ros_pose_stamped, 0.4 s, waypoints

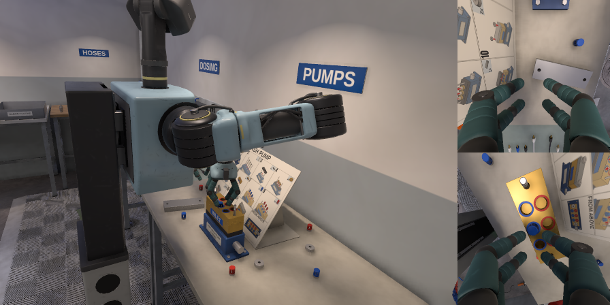R 251 -21 973, 0 0 -100, 94 -34 0, 22, tips 19 -19 131, 19 20 131, -19 19 131, -19 -19 131. L 311 256 935, 0 0 -100, -100 1 0, 27, tips 19 22 131, 19 -22 131, -19 -22 131, -19 21 131. Base. Camera -144 -723 1410, 48 82 -32, 87 -49 5
right_pose: {position: {x: 0.2513, y: -0.0214, z: 0.9732}, orientation: {x: -0.819, y: -0.574, z: 0.000, w: 0.001}}
right_gripper: {position: 0.0223}
right_thumb: {thumb_x: 0.0188, thumb_y: -0.0188, thumb_z: 0.1308}
right_index: {index_x: 0.0186, index_y: 0.0197, index_z: 0.1314}
right_middle: {middle_x: -0.0186, middle_y: 0.0187, middle_z: 0.1309}
right_ring: {ring_x: -0.0186, ring_y: -0.0188, ring_z: 0.1310}
left_pose: {position: {x: 0.3107, y: 0.2558, z: 0.9353}, orientation: {x: 0.703, y: -0.711, z: 0.000, w: 0.001}}
left_gripper: {position: 0.0270}
left_thumb: {thumb_x: 0.0187, thumb_y: 0.0217, thumb_z: 0.1307}
left_index: {index_x: 0.0186, index_y: -0.0215, index_z: 0.1308}
left_middle: {middle_x: -0.0186, middle_y: -0.0217, middle_z: 0.1310}
left_ring: {ring_x: -0.0186, ring_y: 0.0215, ring_z: 0.1311}
base: {forward: 0.0000, left: 0.0000, turn_left: 0.000}

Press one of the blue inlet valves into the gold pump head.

right_pose: {position: {x: 0.2353, y: -0.0154, z: 0.9705}, orientation: {x: -0.819, y: -0.573, z: 0.000, w: 0.001}}
right_gripper: {position: 0.0219}
right_thumb: {thumb_x: 0.0188, thumb_y: -0.0184, thumb_z: 0.1307}
right_index: {index_x: 0.0186, index_y: 0.0193, index_z: 0.1310}
right_middle: {middle_x: -0.0186, middle_y: 0.0183, middle_z: 0.1310}
right_ring: {ring_x: -0.0186, ring_y: -0.0182, ring_z: 0.1311}
left_pose: {position: {x: 0.3109, y: 0.2557, z: 0.9351}, orientation: {x: 0.703, y: -0.711, z: 0.000, w: 0.001}}
left_gripper: {position: 0.0274}
left_thumb: {thumb_x: 0.0187, thumb_y: 0.0219, thumb_z: 0.1308}
left_index: {index_x: 0.0186, index_y: -0.0219, index_z: 0.1309}
left_middle: {middle_x: -0.0186, middle_y: -0.0221, middle_z: 0.1311}
left_ring: {ring_x: -0.0186, ring_y: 0.0218, ring_z: 0.1312}
base: {forward: -0.0001, left: -0.0002, turn_left: 0.000}
